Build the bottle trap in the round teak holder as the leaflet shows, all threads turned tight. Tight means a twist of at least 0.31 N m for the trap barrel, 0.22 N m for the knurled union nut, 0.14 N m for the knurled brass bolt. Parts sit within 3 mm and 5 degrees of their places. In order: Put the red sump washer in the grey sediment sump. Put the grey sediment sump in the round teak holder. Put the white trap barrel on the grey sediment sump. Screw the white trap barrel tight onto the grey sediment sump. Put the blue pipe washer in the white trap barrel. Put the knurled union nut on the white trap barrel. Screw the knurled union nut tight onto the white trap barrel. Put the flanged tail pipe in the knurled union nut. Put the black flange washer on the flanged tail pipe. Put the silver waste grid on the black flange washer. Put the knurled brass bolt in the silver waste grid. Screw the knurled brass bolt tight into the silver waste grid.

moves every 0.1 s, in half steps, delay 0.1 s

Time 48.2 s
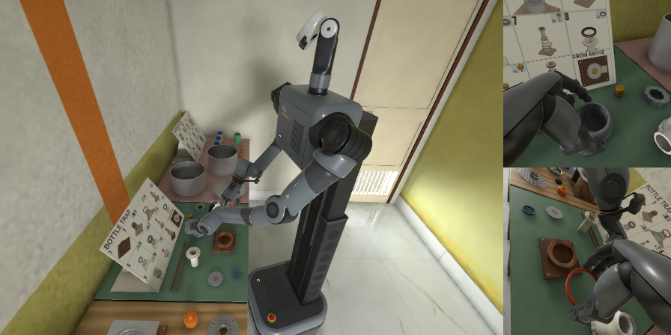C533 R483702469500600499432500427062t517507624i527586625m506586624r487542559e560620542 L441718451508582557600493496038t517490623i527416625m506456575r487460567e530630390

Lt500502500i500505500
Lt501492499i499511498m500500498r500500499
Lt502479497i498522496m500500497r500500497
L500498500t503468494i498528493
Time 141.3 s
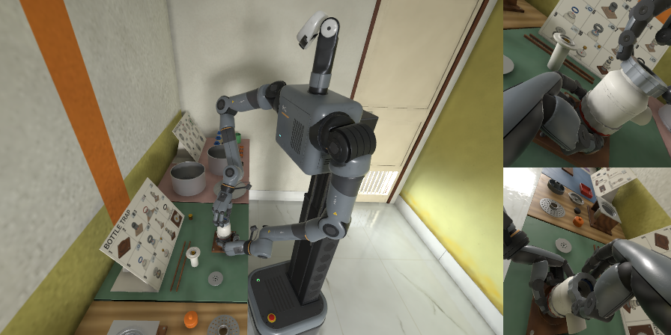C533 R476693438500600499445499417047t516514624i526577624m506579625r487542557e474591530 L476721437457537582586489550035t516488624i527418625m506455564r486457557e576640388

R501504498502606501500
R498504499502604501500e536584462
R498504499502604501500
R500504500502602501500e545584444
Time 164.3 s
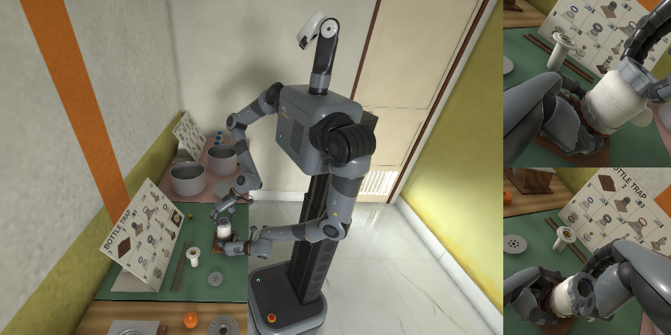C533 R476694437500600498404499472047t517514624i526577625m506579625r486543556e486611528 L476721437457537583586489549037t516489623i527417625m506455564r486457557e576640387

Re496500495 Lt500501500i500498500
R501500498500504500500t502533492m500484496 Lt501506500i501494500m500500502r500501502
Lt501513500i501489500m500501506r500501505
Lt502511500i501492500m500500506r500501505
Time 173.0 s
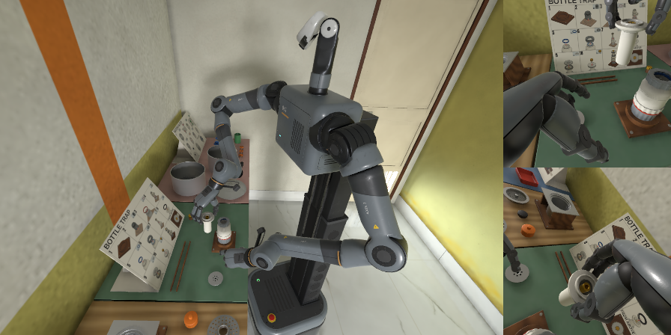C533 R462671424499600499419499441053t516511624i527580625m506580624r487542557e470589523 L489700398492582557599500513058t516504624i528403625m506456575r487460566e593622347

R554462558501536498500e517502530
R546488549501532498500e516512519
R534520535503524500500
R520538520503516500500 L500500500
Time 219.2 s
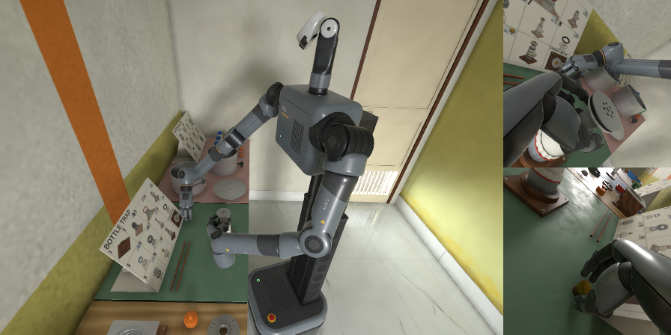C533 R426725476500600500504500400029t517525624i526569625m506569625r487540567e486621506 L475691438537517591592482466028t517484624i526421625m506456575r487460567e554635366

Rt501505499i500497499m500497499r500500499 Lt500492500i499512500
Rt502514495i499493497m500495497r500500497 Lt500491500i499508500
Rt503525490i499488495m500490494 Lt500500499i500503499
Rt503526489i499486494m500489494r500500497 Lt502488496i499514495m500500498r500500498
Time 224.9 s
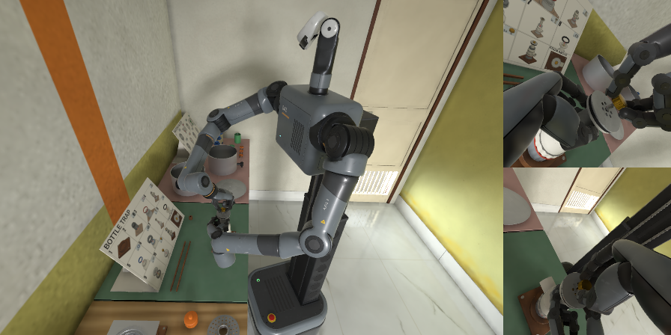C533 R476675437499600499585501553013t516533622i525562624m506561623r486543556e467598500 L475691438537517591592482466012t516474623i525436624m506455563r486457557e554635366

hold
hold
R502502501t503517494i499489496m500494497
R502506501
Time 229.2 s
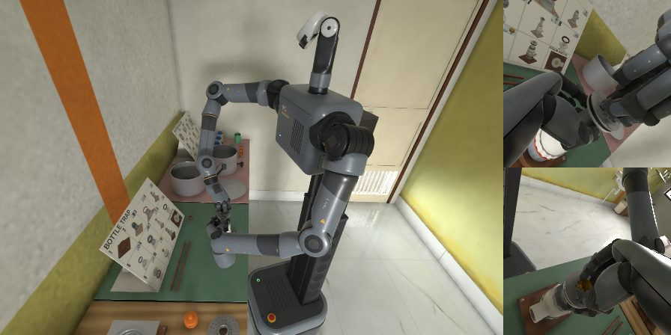C533 R476678438500600500550499413014t517532623i525563624m506562624r486543556e466572523 L475691438537517591592482466013t517475623i525435624m506455563r486457557e554634366

R500500500497606500500e503484510
R502502501500608500500
R502502504502606501500e506536505
R503504502502606501500
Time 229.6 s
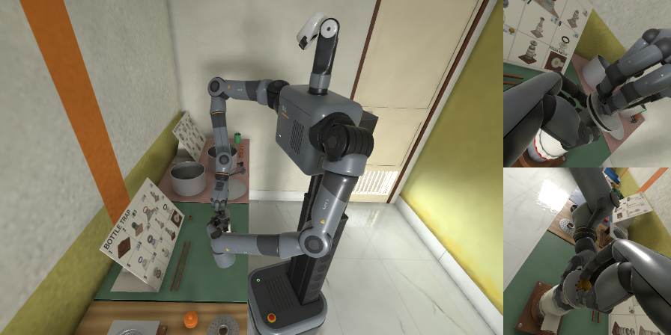C533 R476678438501600499472499404014t517532623i525563624m506562624r486543556e467569525 L475691438537517591592482466013t517475623i525434625m506455563r486457557e554635366

R503504502502606501500
R502504501502608501500e504582468
R500504500502606501500
R501506498502606501500e514592448
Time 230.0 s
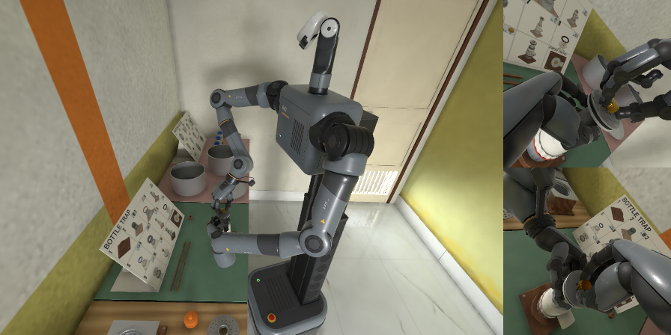C533 R476678439501600499412500453014t517532623i525563624m506562624r486543556e468583523 L475691439537517591592482466013t517474623i525434625m506455563r486457557e554635366

R501506498502604501500 Lt502489497
R501506498503598502500e527586450
R502506501503584502500
R502506501502548501500
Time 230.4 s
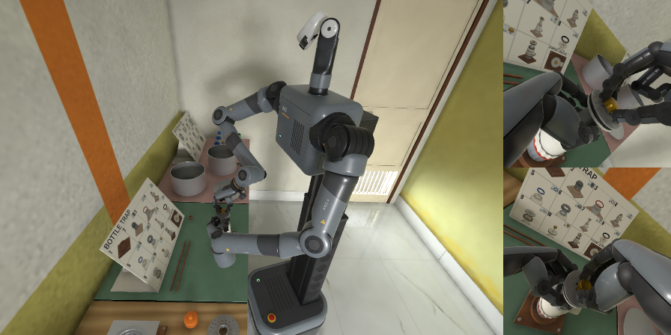C533 R476678438500600499404501527014t516532623i525563624m506562624r486543556e472602513 L475691439537517591592482466013t517474623i525434625m506455563r486457557e554635366

R499506502502518501500
hold
hold
R500500500500500500500
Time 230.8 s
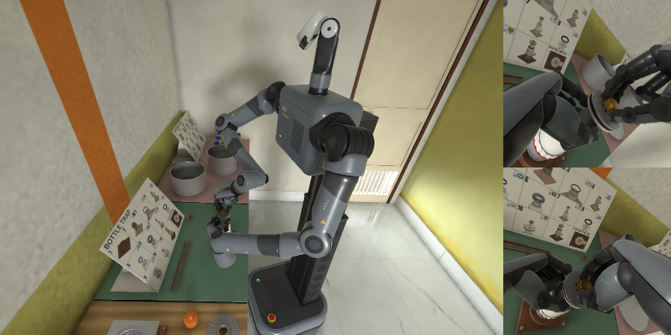C533 R477678438500600500412500547014t516532623i525563624m506562624r486543556e475607510 L475691439537517591592482466013t517474623i525434625m506455563r486457557e554635366

hold
hold
hold
hold
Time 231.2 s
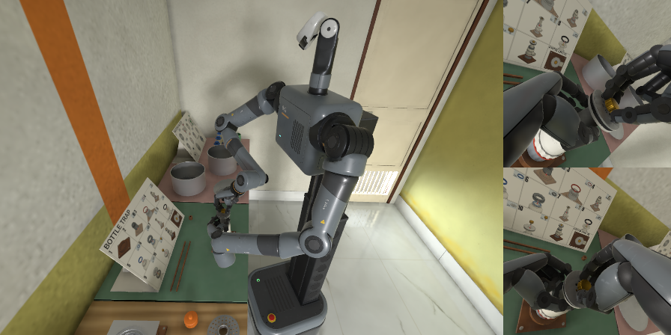C533 R477678438500600500412500547014t516532623i525563624m506562624r486543556e475607510 L475691439537517591592482466013t517474623i525434625m506455563r486457557e554635366

R500500500
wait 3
R499504502500498500500t502508498i500494498m500497499
R499506502500496500500t500502500i500498500m500499500
R499504502500494500500t500499500i500501500m500501500
R500504500500488500500t500499500i500502500m500502500
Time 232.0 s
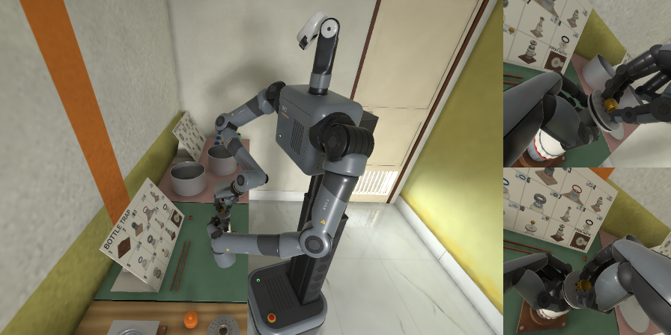C533 R476678438500600499411500545015t517531623i525563624m506562624r486543556e475607511 L475691439537517591592482466013t517474623i525434625m506455563r486457557e554635366

R498502499500466500500t500498500i500502500m500503500
R498500499500440500500t500497500i500503500m500503500e477452520
R500500497500416500500t499493500i501506500m500507500r500499502
R501498498500400500500t499492500r500499505e474418541
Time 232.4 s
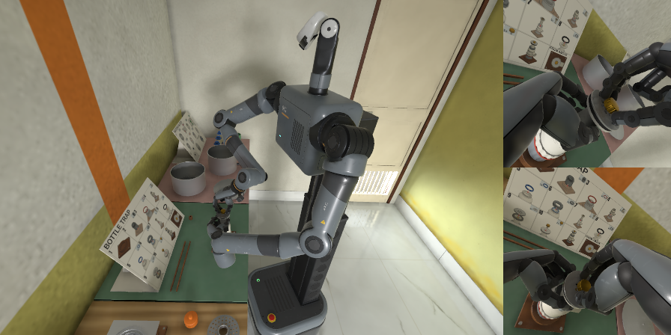C533 R476678438500600499402500522020t517529623i525565625m506565624r486543556e472601513 L475691438537517591592482466013t517474623i525434625m506455563r486457557e554635366

R500498500500394500500t499492500r500498506
R500498500500394500500t500494500m500502500r500498506e488410546
R502498501500392500500t500498500r500499505
R502498501500392497500t500501500r500500504e497422530
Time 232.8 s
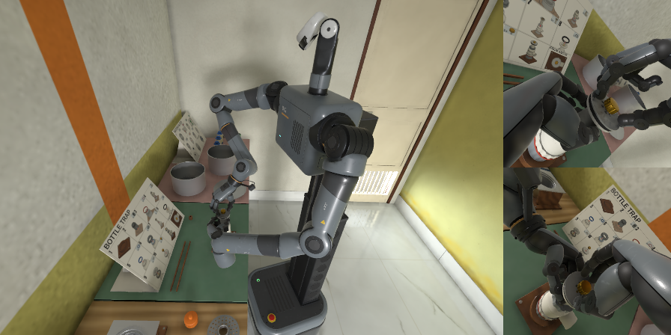C533 R476678437499600500414499449033t516521623i526571625m506571624r487540563e468584522 L475691438537517591592482466013t517474623i525435624m506455563r486457557e554635366

R500500503500392497500
R499498502500392497500t500502500
R500498500500394497500
R502500501500392497500
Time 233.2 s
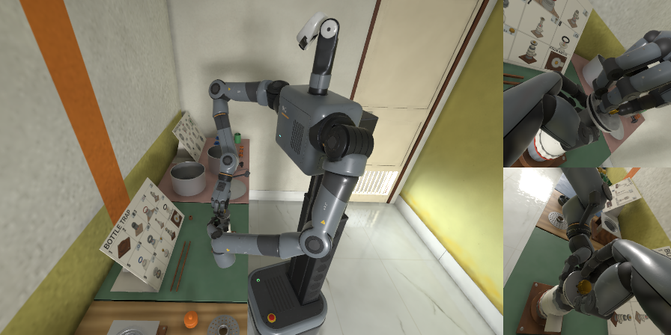C533 R476678437499600500477500403033t517522623i526571625m506571624r487540566e467571526 L475691438537517591592482466013t517475623i525435624m506455563r486457557e554635365

R502498501500392497500
R500498500501394498500e482506454
R498498499501392498500
R497498500501394498500
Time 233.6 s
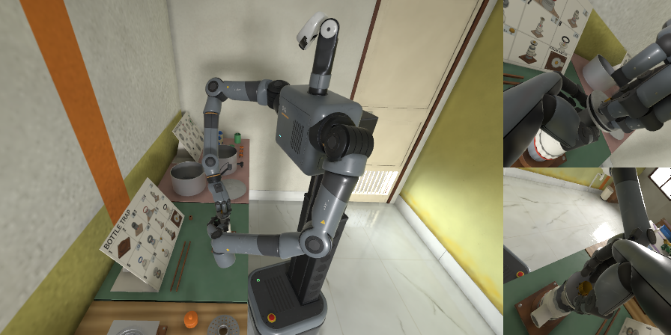C533 R477678438499600499553500415032t517522623i526571625m506571624r487540566e464569520 L475691438537517591592482466013t517475623i525435624m506455563r486457557e554635366

R498498499501394498500
R500498497501394498500
R500498497501394498500e489498397
R500496497500394500500
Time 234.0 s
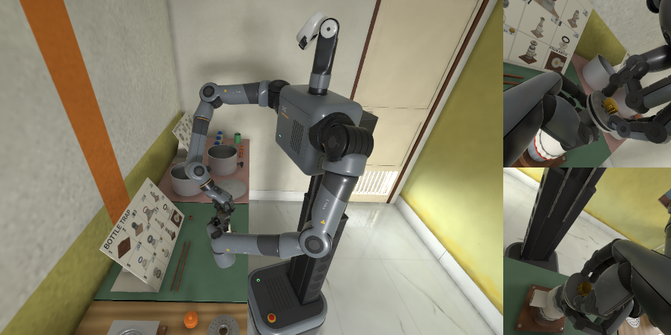C533 R476678438500600499598500478032t517522623i526571625m506571624r487540566e460571503 L475691438537517591592482466013t517475623i525435624m506455563r486457557e554635366

R500498497502402501500
R498498499503416500500
R500498500503448500500
Lt502488498
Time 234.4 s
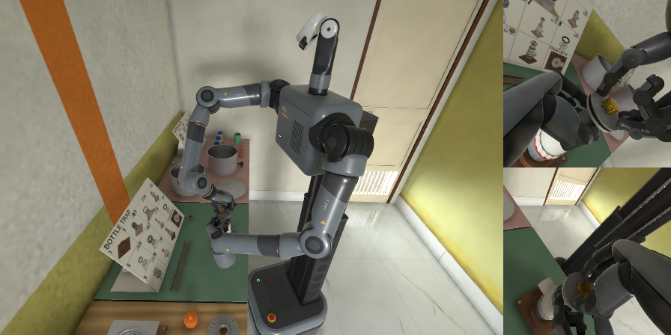C533 R476678437501600499588500547032t517522623i526571625m506571624r487540566e460570484 L475691438537517591592482466013t517475623i525435624m506455563r486457557e554635365

hold
hold
hold
hold
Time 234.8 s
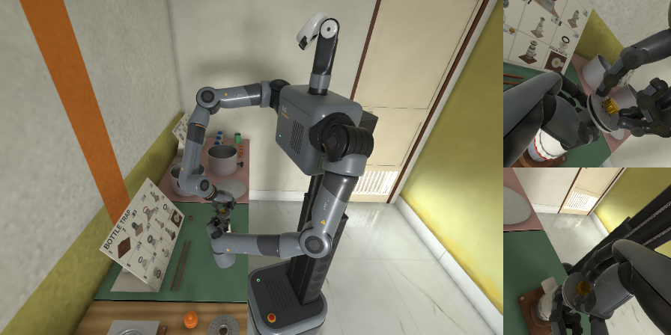C533 R477678437501600500584500554032t517522623i526571625m506571624r487540566e460570482 L475691438537517591592482466013t517475623i525435624m506455563r486457557e554635366

hold
R502500501
R502500501
hold
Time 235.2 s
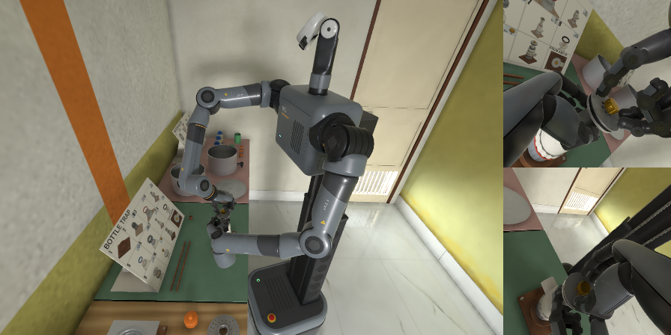C533 R477678437501600500584500554032t517522623i526571625m506571624r487540566e460570482 L475691438537517591592482466013t516475623i525435624m506455563r486457557e554635365

hold
R500500500500502500500t500502500i500498500m500498500
R500500500500506500500t500508500i499492500m500492500
R500500500500506500500t500511500i499489500m500488500
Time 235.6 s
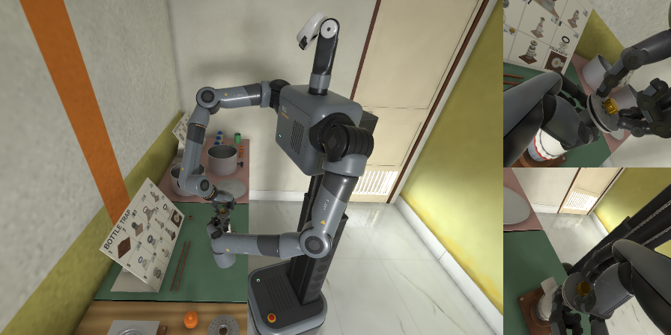C533 R477678437501600500585500553030t517523623i526570625m506570624r487540566e460570482 L475691438537517591592482466013t516475623i525435624m506455563r486457557e554635365

R500500500500512500500t500511500i499490500m500490500
R502500501500536500500t500501499i500500499m500500499
R502500501499562502500t501505498i500500499m500501499r500500498
R502500501498584499500t502511496i500497498m500498497r500500497
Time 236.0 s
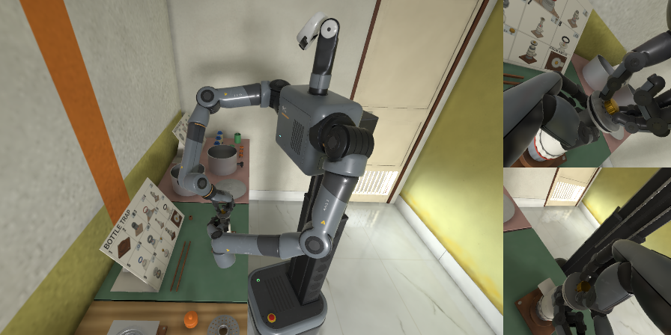C533 R477678437500600500594500535017t516529624i525563624m506563624r487540566e460570486 L475691438537517591592482466013t516475623i525435624m506455563r486457557e554635365

R502500501498598499500t502513496i500495498m500496498
R502500501498602499500t502513497i499492498m500494498r500500497e506496589
R503498500498606499500r500500497
R503498500498606499500
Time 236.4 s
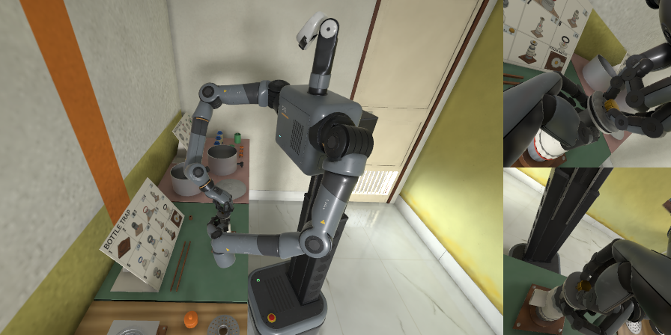C533 R476678437500600499593499464014t516531623i525563624m506562623r487540563e460571503 L475691438537517591592482466014t516475623i525436624m506455563r486457557e554635365

R501498498498606499500t503513496r500500497
R501500498498604499500
R501500498499606502500
R501498498499606502500r500501498
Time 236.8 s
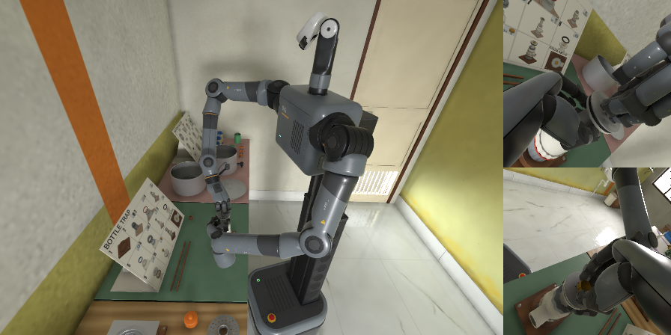C533 R476678437501600499540499408014t516531623i525562624m506562624r487540559e465570521 L475691438537517591592482466013t516475623i525436624m506455563r486457557e554635365

R501498498497606500500
R499500502498606499500
R498502506500608500500r500501499e512542511
R499502504502606501500
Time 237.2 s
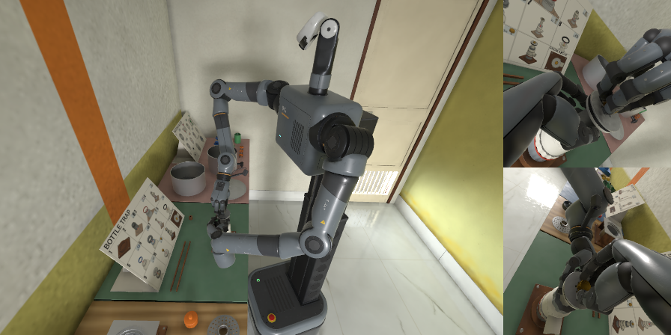C533 R476678437501600498463498407014t517532623i525563624m506562624r487541558e468572528 L475691438537517591592482466013t517475623i525435624m506455563r486457557e554635365

R499502502503604502500e502568477
R500502500503606502500e500576460
R500504500502608501500
R500504500502606501500e514592448
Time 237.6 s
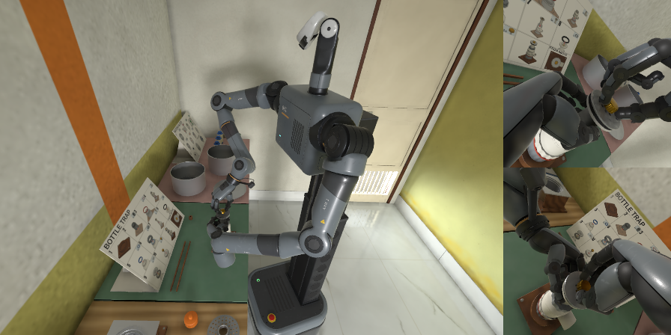C533 R476678438500600498408500461014t517531623i525562624m506561624r487542557e469585524 L475691439537517591592482466013t517474623i525434625m506455563r486457557e554635366

R500504503503604502500
R500504503503598502500e527582448
R500504503502584501500
R500504500502552501500
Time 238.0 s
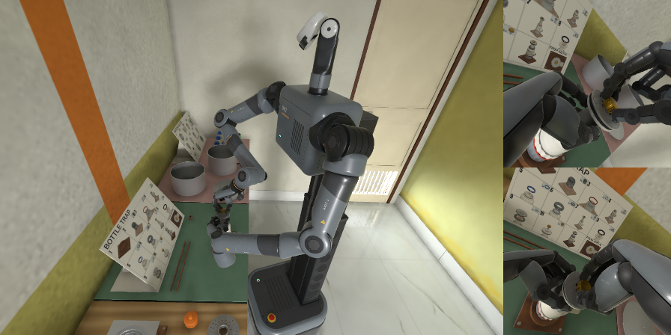C533 R476678438499600498406500534014t517531623i525562624m506561623r487542557e473603515 L475691439537517591592482466013t517474623i525434625m506455563r486457557e554635366

hold
R500504503503502500500
hold
R500500500500500500500
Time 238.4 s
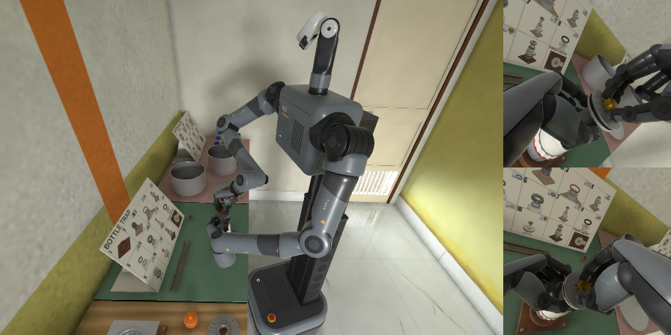C533 R476678439499600499412500547014t517531623i525562624m506561623r487542557e476608511 L475691439537517591592482466013t517474623i525434625m506455563r486457557e554635366

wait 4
R500500500
hold
hold
hold
R499502502500498500500t501510498i500495499m500496499r500501499
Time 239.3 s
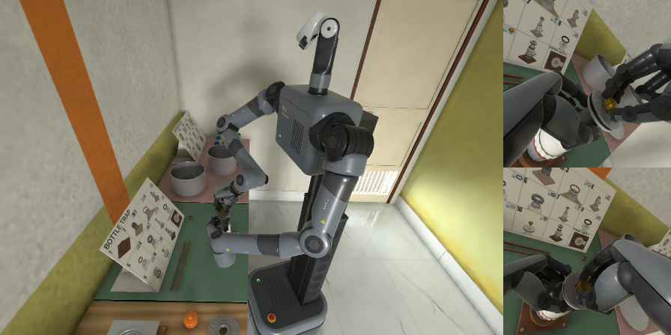C533 R476678438499600499412500547014t517531623i525562624m506561624r487542557e476609511 L475691439537517591592482466013t517474623i525434625m506455563r486457557e554635366

R498504503502494501500t500503499i500498499m500499499r500500499
R499504502503494500500t500499500i500501500m500501500r500499500
R500502500501490498500t500499500i500502500m500502500r500499501
R501502498501466498500t500499500i500502500m500503500
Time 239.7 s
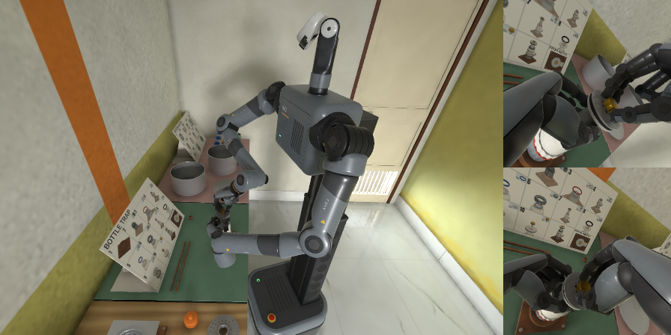C533 R476678438499600500411499545016t517530623i525562624m506561623r486542556e476608511 L475691439537517591592482466013t517474623i525434625m506455563r486457557e554635366

R501500498500438500500t500498500i500503500m500503500e475450524 Lt501489497
R501500498500416500500t500495500i501506500m500506500r500500501
R501500498500402497500t500493500m500506501r500499505e474418545
R501498498500394497500t499493500i500504500m500505501r500498506
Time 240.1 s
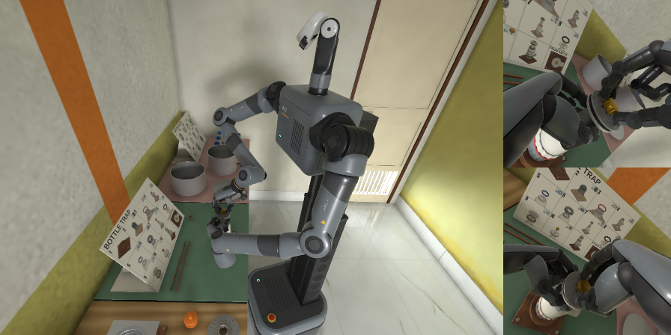C533 R476678438499600500400499505022t517527623i525566624m506565623r487542558e472599516 L475691438537517591592482466013t516475623i525435624m506455563r486457557e554635366

R500498500498392499500t499494500i500502500r500499506e488410549
R502498501498394499500t500499500m500502500r500500505
R502498501500394497500t500501500m500501500e497424530
R502500501500394497500r500500502
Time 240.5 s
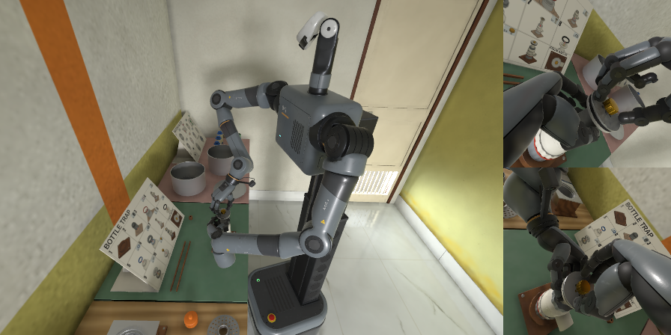C533 R476678438499600500420499440033t517520623i526570624m506570624r487540564e469581526 L475691438537517591592482466013t516475623i525435624m506455563r486457557e554635366

R502500501500394497500
R502498501500392497500
R500498500501394496500i500501500
R500498500501394496500t500504500i500499500m500498500r500500499
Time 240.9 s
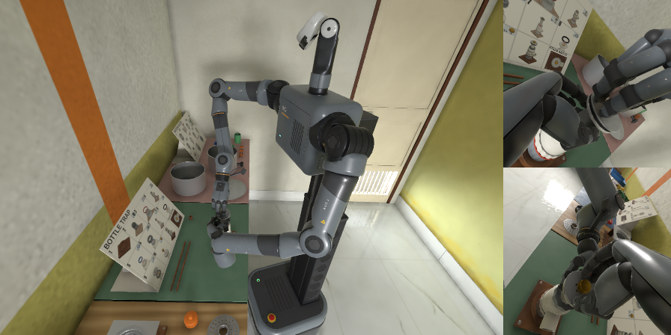C533 R476678438498600500496500400033t517522623i526571624m506571624r487540567e467570526 L475691438537517591592482466013t516475623i525435624m506455563r486457557e554635366

R500498500500394497500t501508499i500497500m500496499r500500497e477498440 Lt502487497i499511497
R500498500500392497500t501508499
R498498499502394497500t500497500i500501500m500502500r500500501
R500498497501392498500
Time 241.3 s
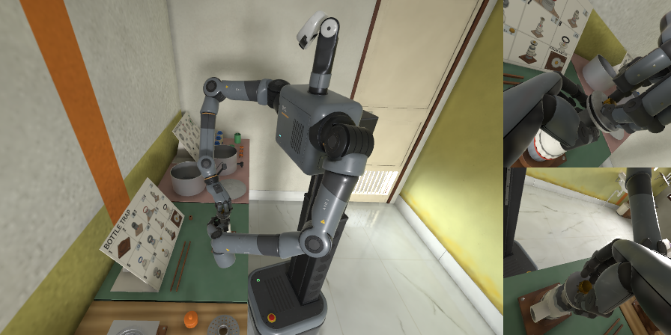C533 R476678438499600499568500427024t517528623i525568624m506568624r487540564e462568514 L475691438537517591592482466013t516475623i525435624m506455563r486457557e554634366

R500498497501394498500t499494501m500503501
R500498497501394498500r500500501
R500498497501396498500
R500498497503402500500
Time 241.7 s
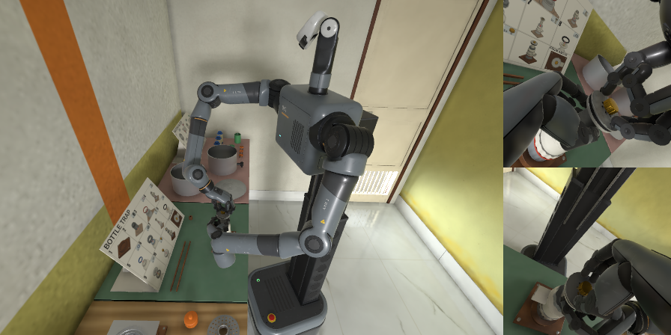C533 R476678438500600499600500497032t517522623i526571624m506571624r487540566e459569495 L475691438537517591592482466013t516475623i525435624m506455563r486457557e554635366

R500498497503416500500
R501498498503448500500
hold
R500500500500498500500
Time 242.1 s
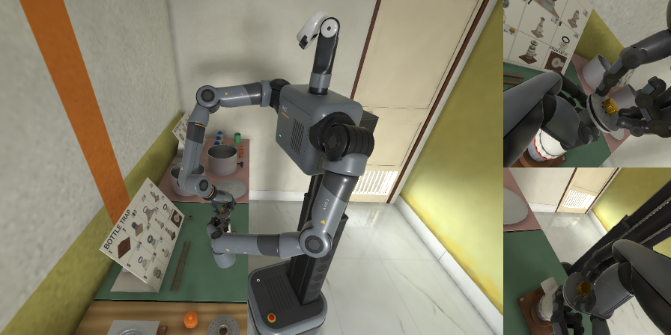C533 R477678437501600500585499553032t517522623i526571624m506571625r487540567e460568480 L475691438537517591592482466013t516475623i525435625m506455563r486457557e554635366

hold
hold
R500500500500502500500t500503500i500499500m500497500
R501500498500506500500t500509500i499493500m500492500
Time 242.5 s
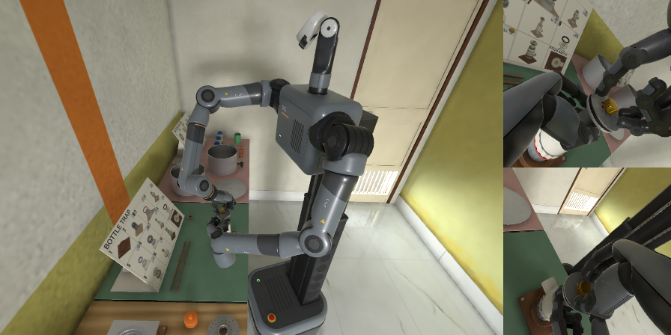C533 R476678437501600500584499554032t517522623i526571624m506571625r487540567e460568480 L475691439537517591592482466013t516475623i525435625m506455563r486457557e554635366

R500500500500506500500t500512500i499489500m500488500
R502498501500510500500t500510500i499489500m500493500
R502498501500534500500t500499500i500496500m500495500
R502500501500562500500t501503499i500500499m500498499
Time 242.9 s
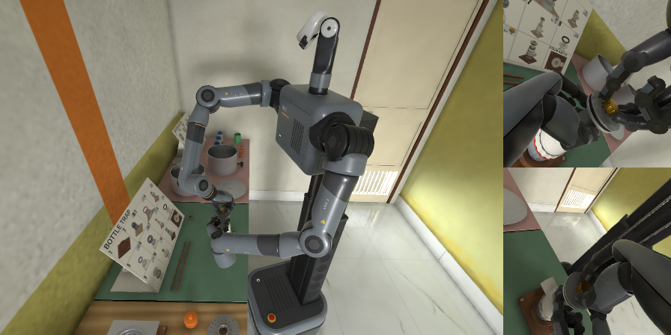C533 R476678437501600500587499549016t516530624i525562625m506562625r487540567e460568481 L475691438537517591592482466013t516475623i525435625m506455563r486457557e554635366

R502500501500586500500t502510497i500498499m500495498r500500498
R500500503498600499500t502517495i500496499m500493497r500500497
R500500503498604499500t502518495i500494499m500492497e504498595
R502500501498604499500i499493498m500492496r500500497
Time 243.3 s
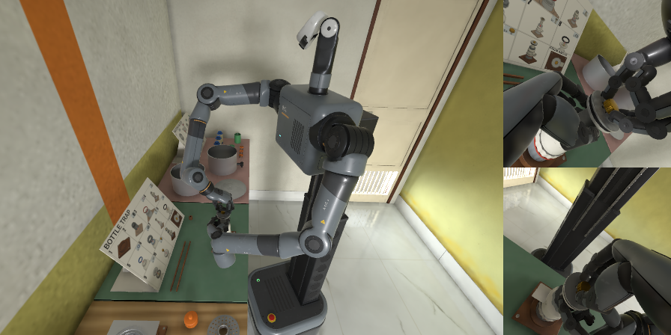C533 R476678437501600500600499492015t516531623i525562624m506561625r487540565e459570497 L475691438537517591592482466013t516475623i525435625m506455563r486457557e554635366

R503500500498606499500r500500497
R503500500500606500500m500491496
R501498498500606500500r500500497
R501498498497606500500
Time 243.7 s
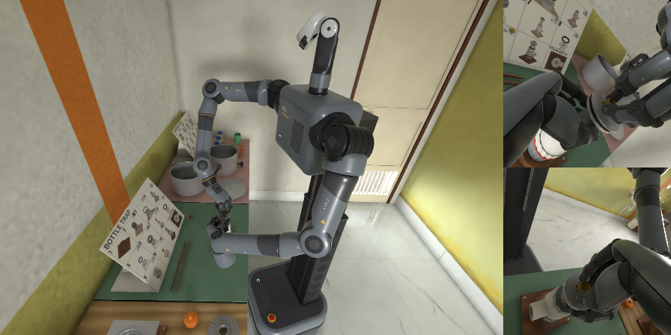C533 R476678437502600499565499424014t516531623i525561624m506561625r487540561e463569516 L475691438537517591592482466013t516475623i525435625m506455563r486457557e554635366

R501500498497604500500
R500500500499606502500r500501498
R500500503500606500500
R499502504500606500500
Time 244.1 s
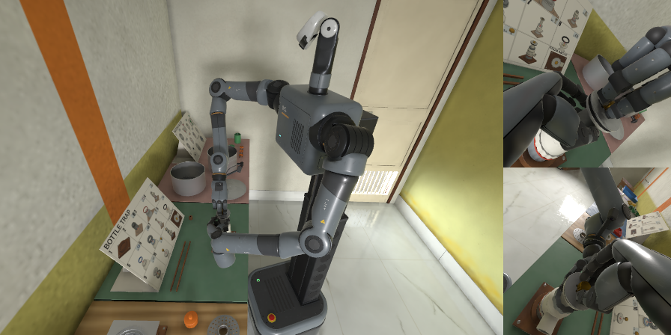C533 R476678437501600498492498400014t516531623i525561624m506561625r487541559e468571528 L475691438537517591592482466013t516474623i525435625m506455563r486457557e554635366

R499502504502606501500r500501498e513562502
R499502502503606502500
R500504500503606502500e505582464
R500504500502604501500 Lt503489497i499513496
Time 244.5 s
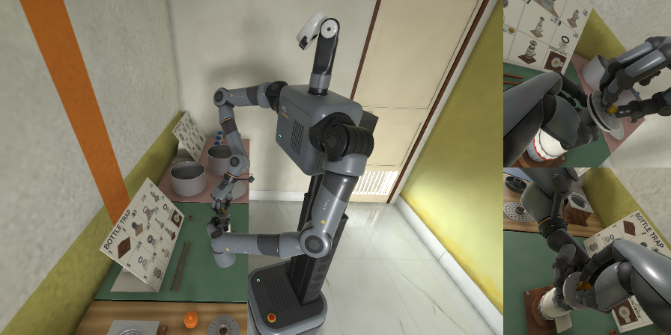C533 R476678438501600497423499436014t516531624i525561624m506561625r487542557e472584530 L475691439537517591592482466013t516474623i525434625m506455563r486457557e554635366

R500504500502606501500e515592444
R500504500503606502500
R502504501504596501500e530584443
R502504501503582500500
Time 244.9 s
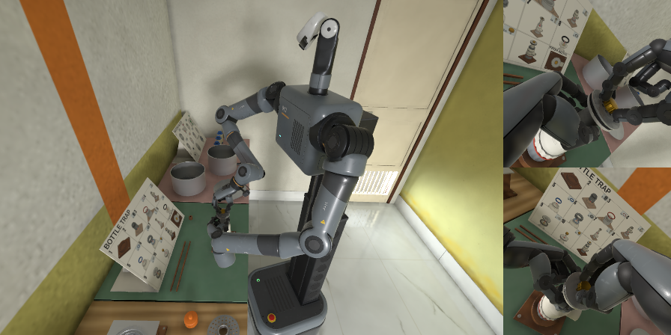C533 R476678438499600497400499510014t516531624i525561624m506561625r487542556e475603519 L475691439537517591592482466013t517474623i525434625m506455563r486457557e554635366

R502504501502550501500
hold
hold
R500500500500500500500
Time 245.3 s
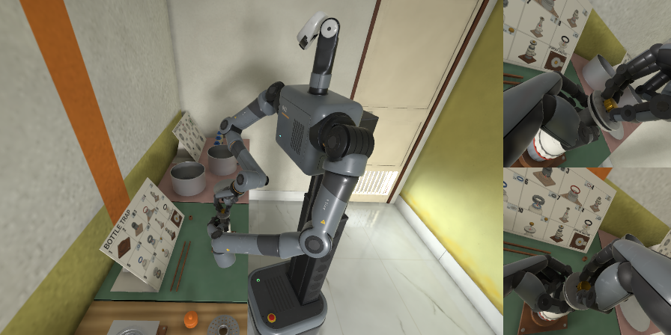C533 R476678438499600498412500547014t516531624i525561624m506561625r487542556e480612513 L475691439537517591592482466013t517474623i525434625m506455563r486457557e554635366

hold
hold
hold
hold
R500500500
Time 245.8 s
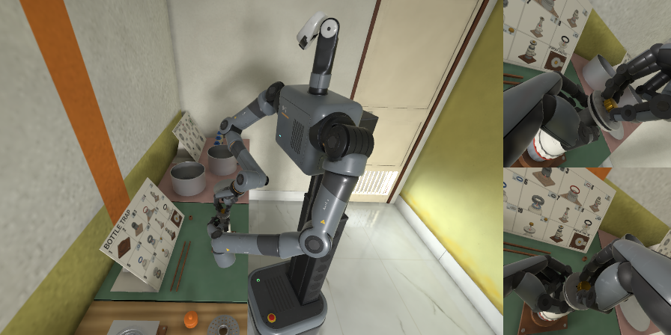C533 R476678438499600498412500547014t516531624i525561624m506561625r487542556e480612513 L475691439537517591592482466013t517474623i525434625m506455563r486457557e554635366

hold
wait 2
R500502503500498500500t501512497i500495499m500494498r500501500
R500504503503494500500t500504499i500498499m500498499r500501500
R500504500503494500500t500499500i500501500m500501500r500499500
